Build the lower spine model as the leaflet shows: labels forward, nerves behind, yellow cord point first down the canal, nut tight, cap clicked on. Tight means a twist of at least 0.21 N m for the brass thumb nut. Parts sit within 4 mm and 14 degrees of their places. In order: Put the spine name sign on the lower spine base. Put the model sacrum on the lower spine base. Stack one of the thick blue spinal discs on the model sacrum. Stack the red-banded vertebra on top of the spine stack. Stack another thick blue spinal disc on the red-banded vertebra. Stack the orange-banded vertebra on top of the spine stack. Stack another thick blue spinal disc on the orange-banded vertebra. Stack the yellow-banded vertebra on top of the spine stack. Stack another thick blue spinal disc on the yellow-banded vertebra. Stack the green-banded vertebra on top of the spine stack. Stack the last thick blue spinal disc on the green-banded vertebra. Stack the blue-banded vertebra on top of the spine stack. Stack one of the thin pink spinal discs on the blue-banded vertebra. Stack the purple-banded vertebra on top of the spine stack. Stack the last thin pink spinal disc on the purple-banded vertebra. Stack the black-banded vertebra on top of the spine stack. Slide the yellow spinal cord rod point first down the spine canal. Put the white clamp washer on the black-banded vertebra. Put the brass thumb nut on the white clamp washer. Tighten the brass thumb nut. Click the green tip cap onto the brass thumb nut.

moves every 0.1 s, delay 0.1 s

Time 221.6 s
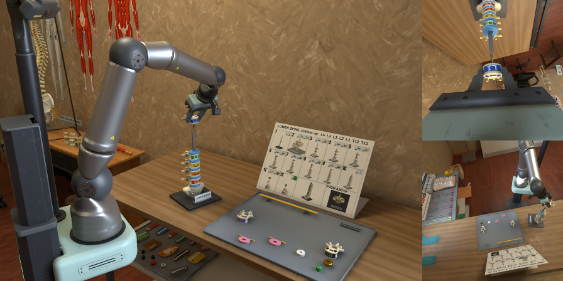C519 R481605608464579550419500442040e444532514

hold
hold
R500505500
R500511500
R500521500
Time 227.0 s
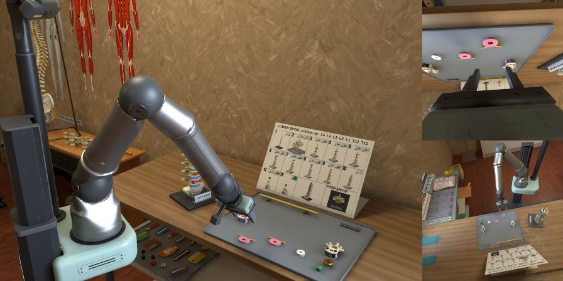C519 R527666530535579551418500557057e459550467

R500513500
R500521499
R500528500499499500500
R500532500
R500531500500500500500
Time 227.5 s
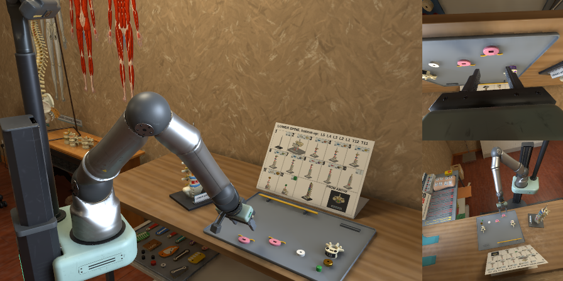C519 R527675530535579551418500557057e465559459

R500523499
R500515500
R499508500
hold
hold
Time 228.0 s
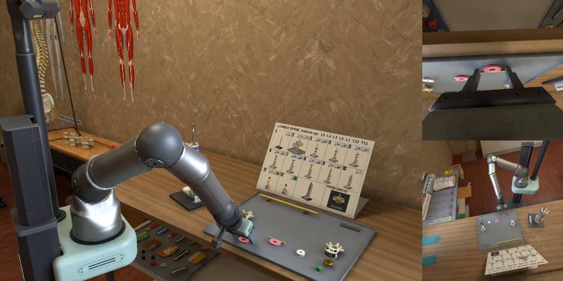C519 R527686530535579551418500557057e471573450

hold
R500500501500500500476
hold
R500500500
hold
R500500500500500500492
hold
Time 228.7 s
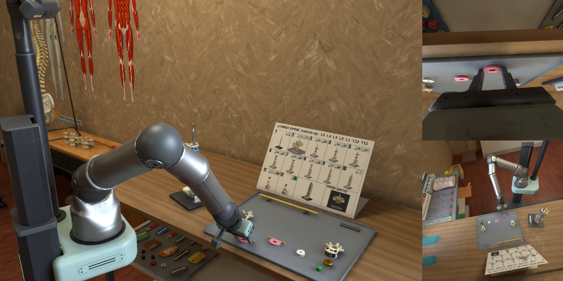C519 R527686530535579551418500557039e471573450

hold
R500493500
R500486500
R499476501500499500500
R498468503500498500500
R495462509500495500500
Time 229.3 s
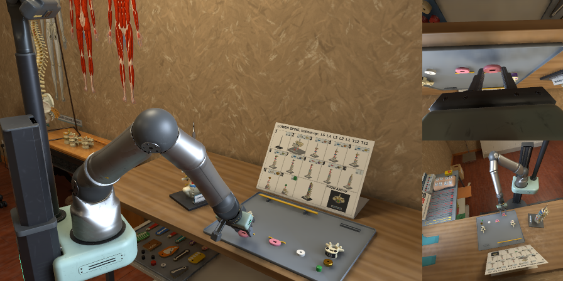C519 R526678531535579551417500556039e468566455

R492461515500491500500
R488462522500487500500e479459549
R484462528500484500500
R483462530500482500500
R482463530500482500500
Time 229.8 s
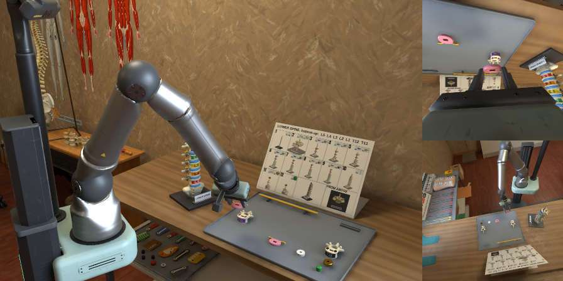C519 R520656542523579557407501536039e456543478

R482464529501482501500
R483464529501482501500
R483464529500482500500
R482463529500483500500
R482463529500483500500
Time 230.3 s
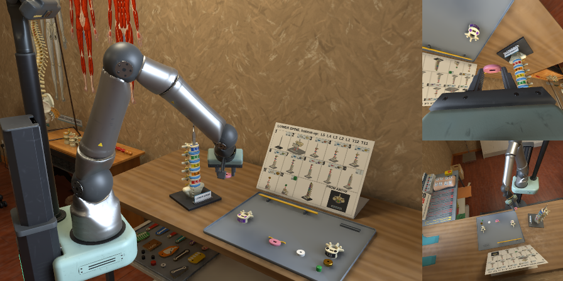C519 R510636558502579561400501503039e445534493

R483464529501482500500
R482464529501482500500
R482463528500482501500
R482463528500482501500
R483464528501483500500
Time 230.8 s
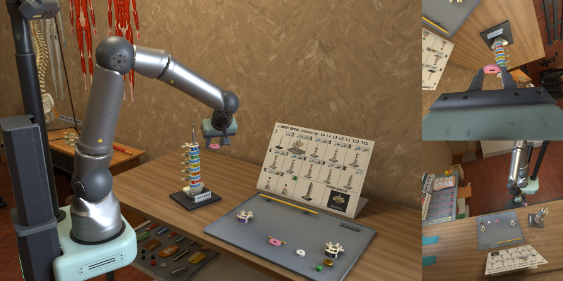C519 R500615574481579558405500469039e439531501

R481466531501484500500
R480469534500484500500
R479477538500487500500
R477485541501492501500
R477493541501496501500
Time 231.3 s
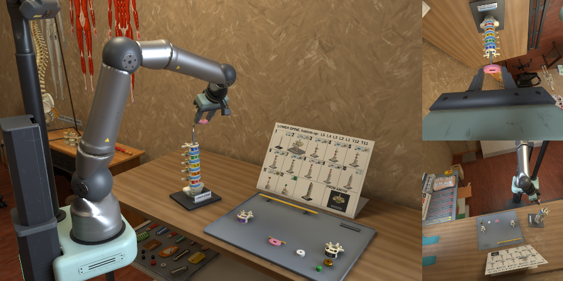C519 R489599593466579551417500444039e441531505

R481499537500498500500
R486502526
R492501516
R496500507
hold
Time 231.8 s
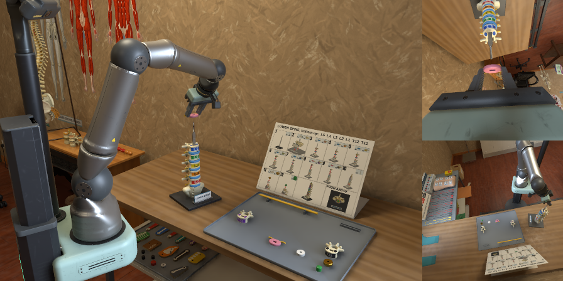C519 R481599607464579550419500442039e446533510

hold
hold
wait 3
R501506500
R501512500
R500513500
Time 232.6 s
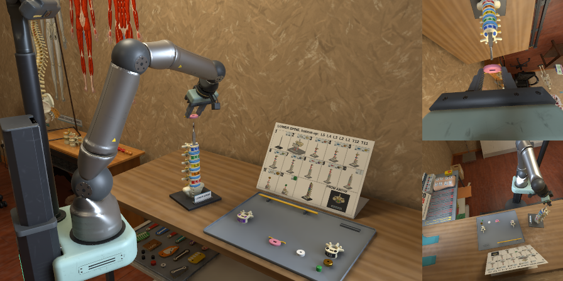C519 R481602608464579550419500442039e447533510

R500512500
R500510500
R500506500
R500503500
hold
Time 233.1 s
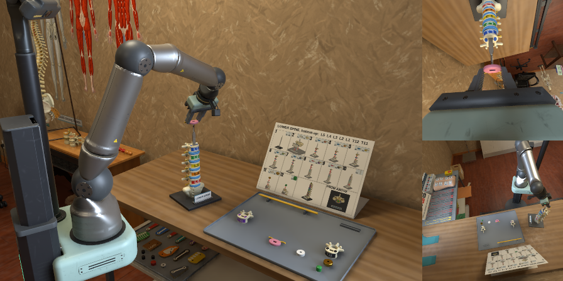C519 R481606608464579550419500442039e448534510

hold
hold
R500506500
R500513500
R500524500
R500533500
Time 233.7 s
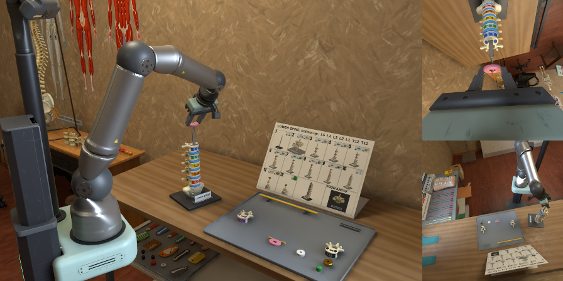C519 R481609608464579550419500442039e450534510

R500536500
R500533499
R500525499
R500517500
R500508500
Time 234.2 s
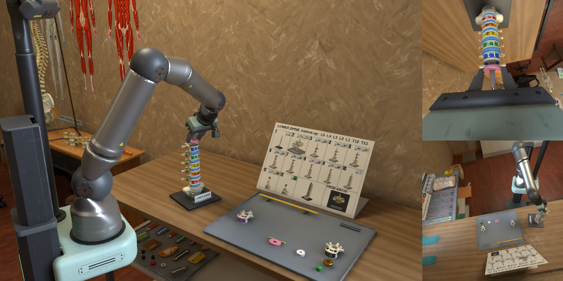C519 R481626608464579550419500442039e458539510

hold
hold
R500501500500500500517
hold
R500500500
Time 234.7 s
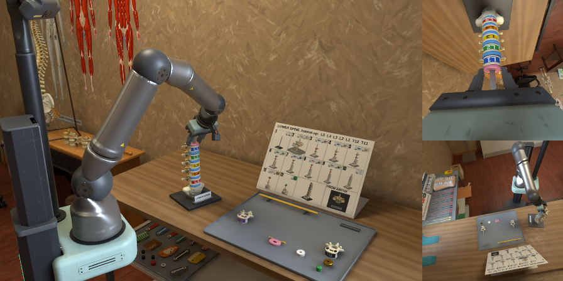C519 R481628608464579550419500442051e459539511

hold
hold
hold
R504498495
R509497489
R515495480
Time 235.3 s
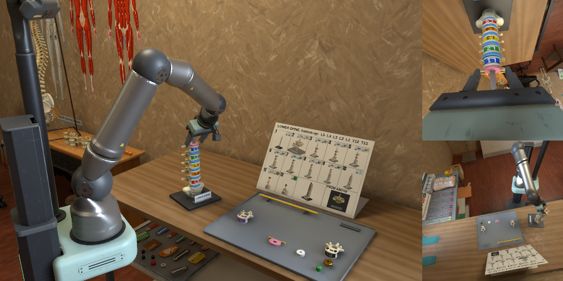C519 R482628606465579550419500442056e459539510

R519494472500501500500
R523499469500506500500
R525506471500510500500
R524513477500514500500
R521518482500517500500
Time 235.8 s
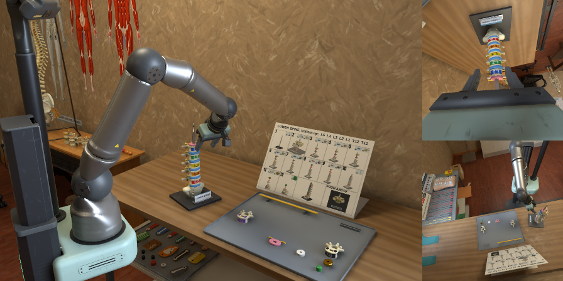C519 R494628591470579554413501451056e457538503

R518520485500518500500
R518520485500517500500
R518520485500517500500
R518520485500518500500
R518520485500518500500
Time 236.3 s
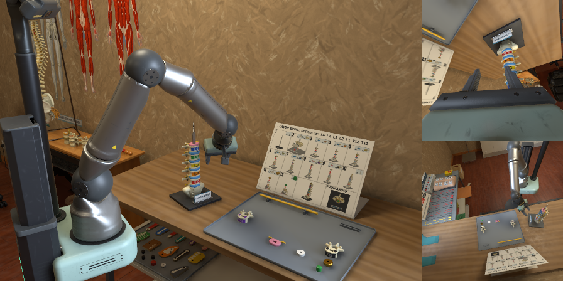C519 R504639583489578561401500483056e457538499

R518520485499518500500
R519520484499518500500
R518519484500517499500
R518520484500517499500
R518520485500518500500
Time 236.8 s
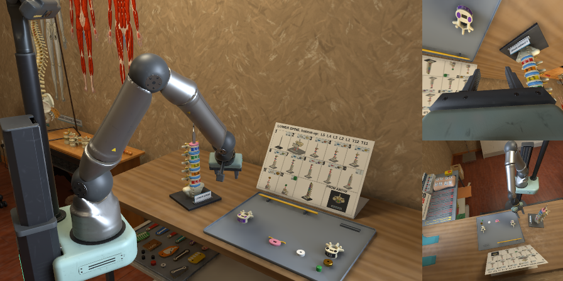C519 R514650574511579561401500517056e460541495

R518520484500518500500
R518519483500518500500
R517519484500518500500
R517519484500517500500
R514516487499513500500
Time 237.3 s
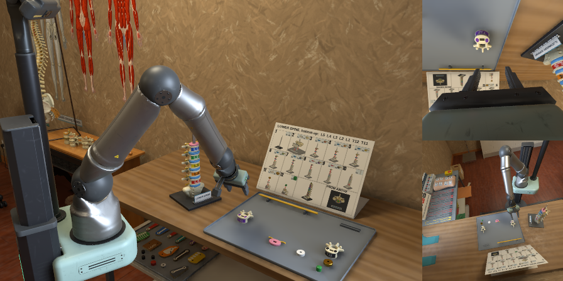C519 R524661565530579554413500549056e467547487

R509511491499509500500
R504505496500505500500
R501501498
hold
hold
hold
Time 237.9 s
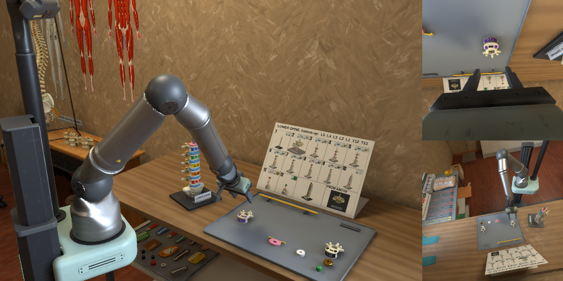C519 R528665562536579550419500559056e472552483

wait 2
R500506500
R500513501500501499500
R501522501
R500528500
R500531500
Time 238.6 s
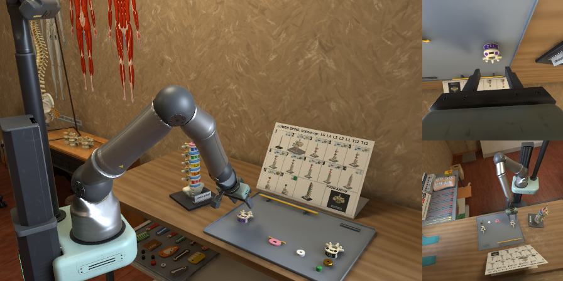C519 R528672562537579549420501560056e477558479

R500530500500501500500
R500524500
R500516500
R500507500
R500502500
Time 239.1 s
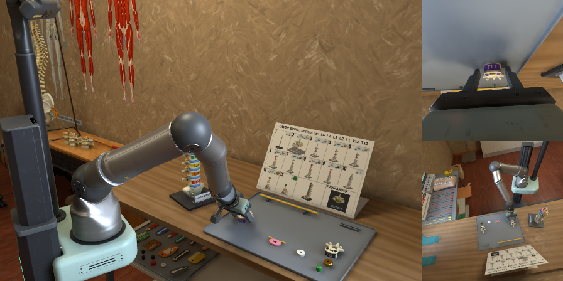C519 R528685562538579549420500560056e487574474

hold
hold
R500500500500500500477
hold
hold
hold
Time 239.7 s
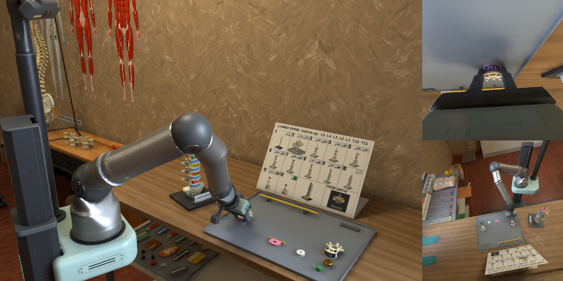C519 R528685562538579549420501560038e487574474

hold
R500500500500500500492
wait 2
R500494500
R500486500e492486502
R499476501500499500500e485475507
R498467502500498500500e477464514
R494462505500494500500e471457521
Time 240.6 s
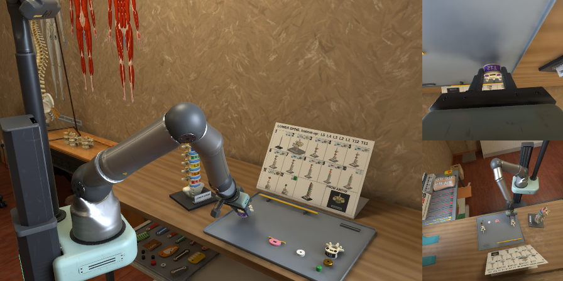C519 R528675563537579550419501559038e480563477

R492460508500490500500e467456526
R489461512500486500500e466460528
R486462515500484501500e467466528
R485463516500483500500e470473525
R485465514500482500500e473479520
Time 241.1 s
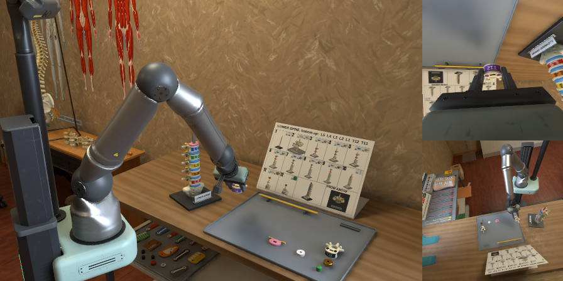C519 R522656568525579557408501539038e466545489

R485465514500482500500
R485465515500482500500
R485465515500483501500
R485465514500483501500
R485464514501482500500
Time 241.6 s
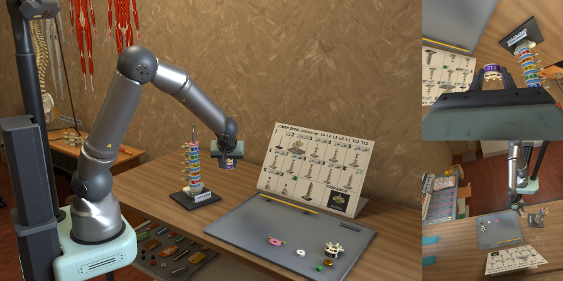C519 R512634577502579561400500503038e450535499

R485464514501482500500
R485465514500483500500
R484465514500483500500
R484465514500482500500
R485465514500482501500
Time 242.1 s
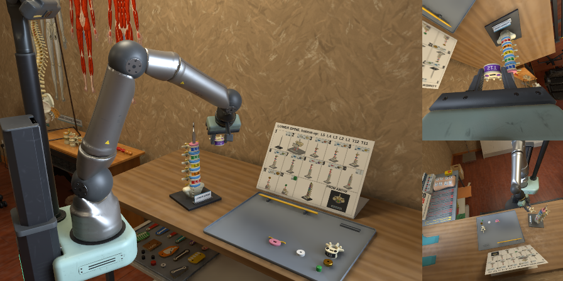C519 R504616584484579559404501473038e446533502

R483465516501483501500
R479467520501483501500
R473473527500486500500
R469482532500489500500
R468491532500494500500
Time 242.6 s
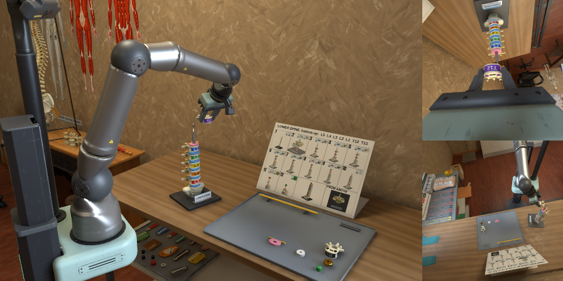C519 R493599596467579552416500446038e447533505

R473498530
R480501522501499500500
R488502513
R495501506
hold
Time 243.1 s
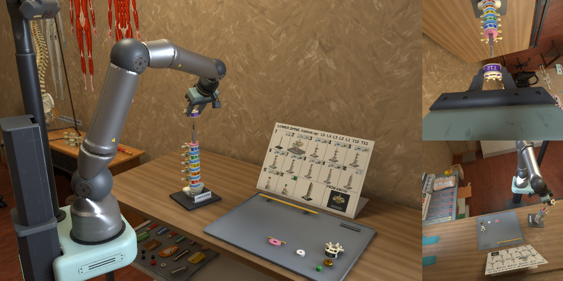C519 R481598608465579551419501442038e445533510

hold
hold
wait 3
R500506500
R499511499499500501500
R500512499
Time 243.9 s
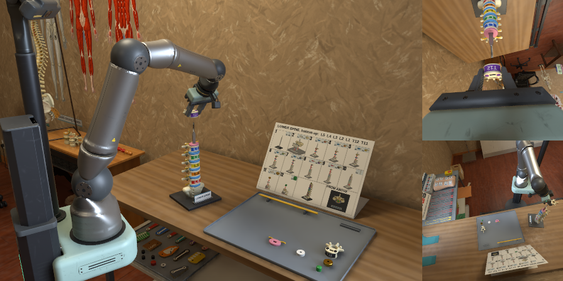C519 R481599608465579551419501442038e446533510

R500511500
R500510500
R500507500
hold
hold
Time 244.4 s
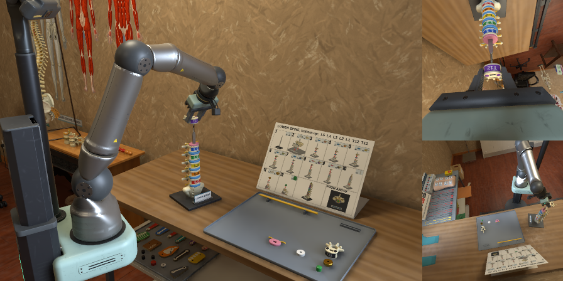C519 R481605608464579550419500442038e448534510

hold
R500505500
R500512500
R501523500
R500531500
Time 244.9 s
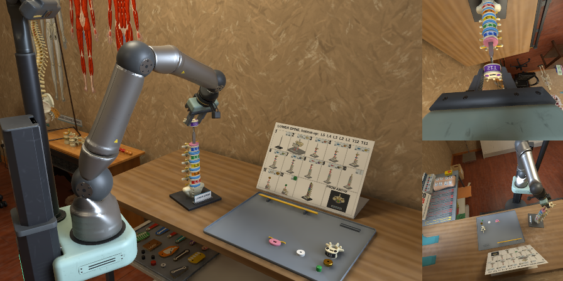C519 R481609608464579550419500442038e449534510

R500533500
R500530500
R500523499
R500514499
R500507500
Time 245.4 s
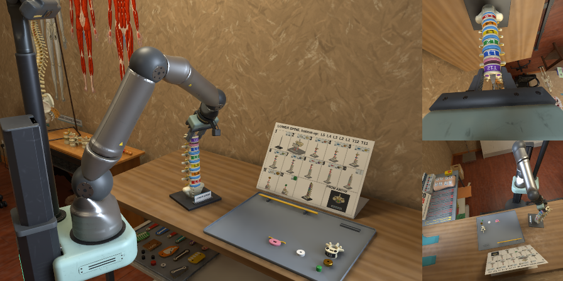C519 R481624608464579550419499442038e457538510

hold
R500500500
hold
R500500500500501500518
hold
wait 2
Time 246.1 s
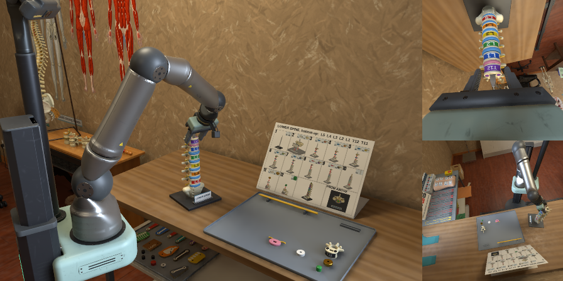C519 R481625608464579550418500443056e458538510

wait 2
R504499495
R509497488
R516494478
R521494470
R526499465500504500500
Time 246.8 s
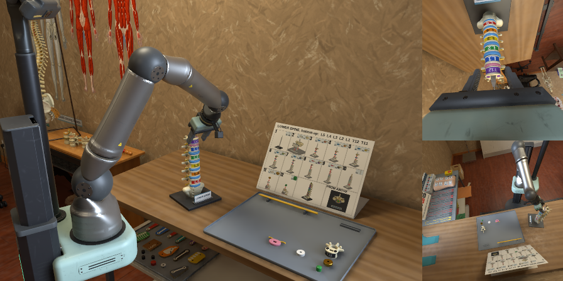C519 R485624602464579550418500443056e457538508

R529506464500509500500
R530514466500514500500
R531520467500517500500
R532522467500518500500
R532523466500518500500
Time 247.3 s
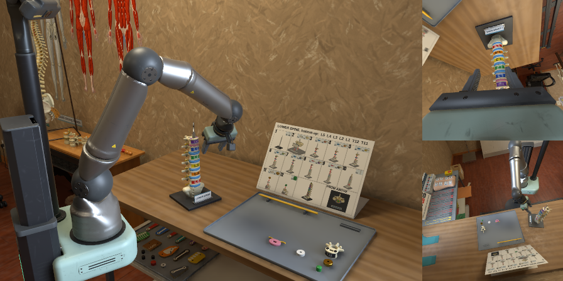C519 R501629583475579557408500460056e455537499

R531523466499518500500
R531523466499519500500
R532523466500519500500
R531523466500519500500
R531522466500519499500
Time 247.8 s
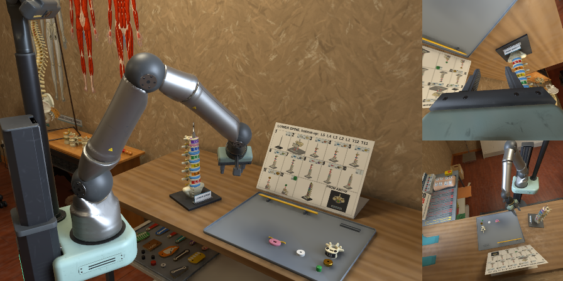C519 R520643563498578562400499498056e460541490

R531522466499518499500
R532523465499518500500
R532523465500519500500
R531522465500519500500
R531522465500518500500
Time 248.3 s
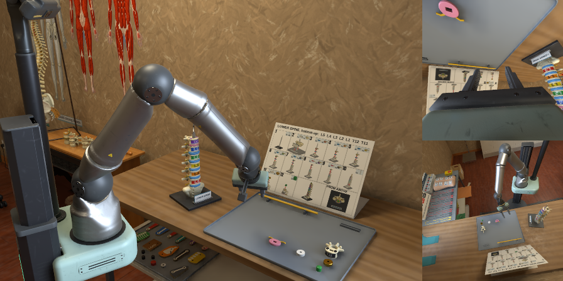C519 R536654545518579559404499529056e465547483

R530522467500518499500
R527520469500516499500
R519514477499512500500
R512508486499508500500
R506503494
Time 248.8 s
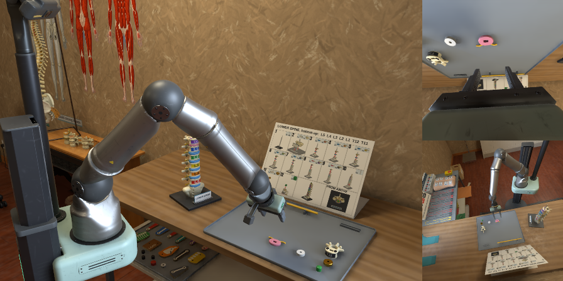C519 R551665528535579551418499557056e471554476

R502502497500501500500
hold
hold
hold
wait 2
R499505501
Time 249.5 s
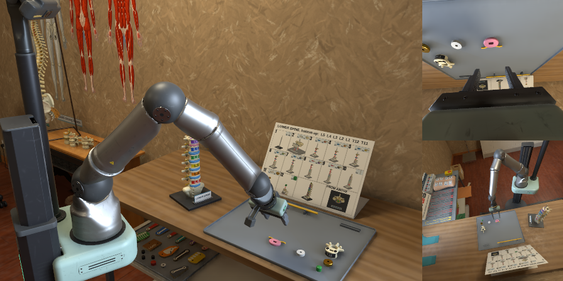C519 R552666527536579550420500559056e471555475

R499512501
R500522500
R500529500500499500500
R500531500
R500530500
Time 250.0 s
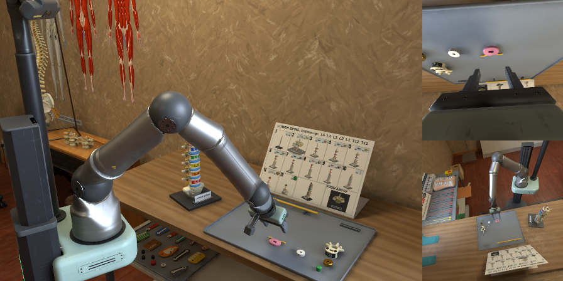C519 R552675527536579550419500559056e476562471

R500523500
R500515500
R500507500
hold
hold
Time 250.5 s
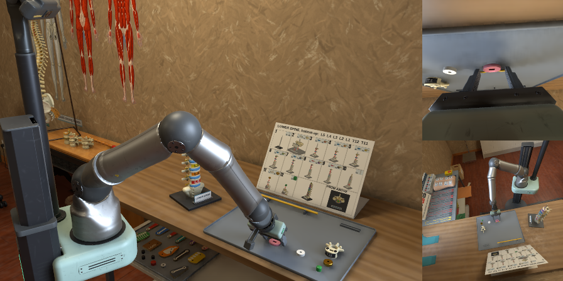C519 R552686527536579550419500559056e481571466

R500500500500500500477
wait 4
R500500500500500500492
hold
hold
R500493500
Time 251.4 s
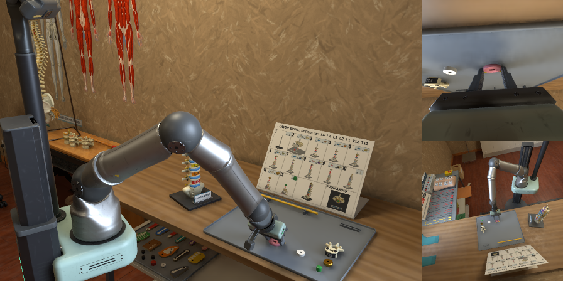C519 R552686527536579550419500559039e481571466

R500485501
R498474502500499500500
R496466504500498500500
R490461511500494500500
R484460519500490500500
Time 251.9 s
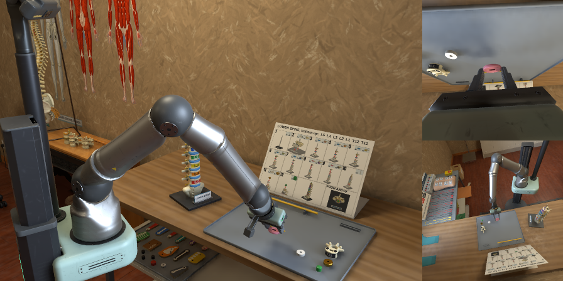C519 R550671529534579551417500555039e474558473

R479461525500486500500
R474463531500483500500
R472464533500482500500e481477522
R472464532500482501500
R472464532501482501500
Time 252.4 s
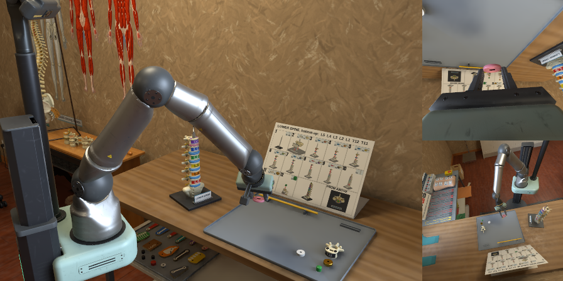C519 R537652544519579558405501531039e465547482

R472464532501482500500
R472464531500482500500
R473464531500482500500
R473464531500482501500
R472463531501482501500
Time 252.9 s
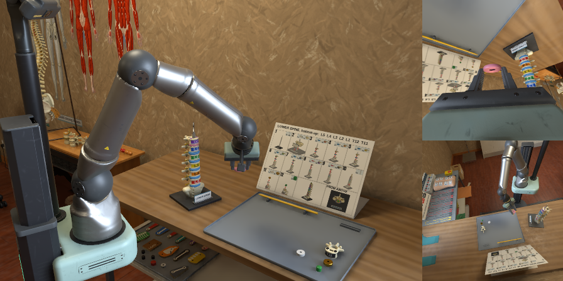C519 R520630563496579561400500493039e453537493

R472463531501482500500
R472464531500482500500
R472464531500483500500
R472464531500483501500
R471466531500483501500
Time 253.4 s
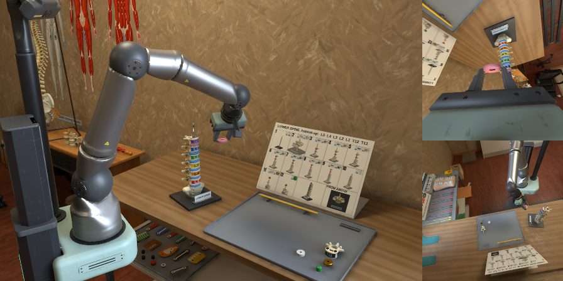C519 R505609580476579556408500461039e447533500

R471470533501484500500
R468476536501488500500
R467484538500491501500
R468493538500494500500
R472500534
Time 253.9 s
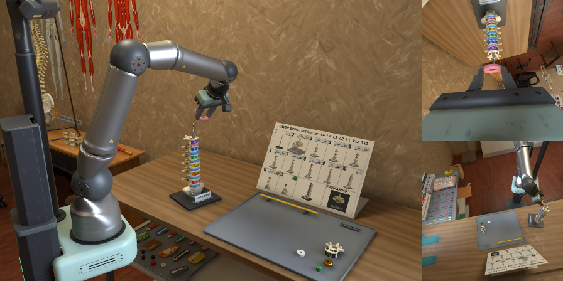C519 R487598600464579550418500442039e446533507

R479501526
R488501516
R495501506
hold
R500500500
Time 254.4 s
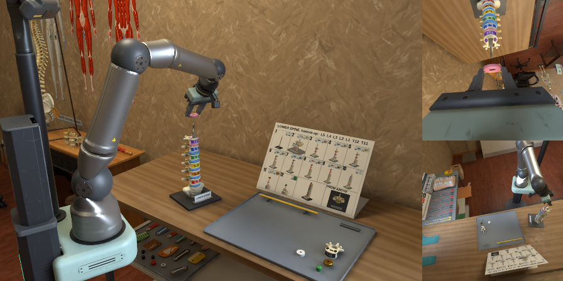C519 R481599608465579550418500442039e446533510

hold
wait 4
R500506500
R500512500
R501513500
R500511500
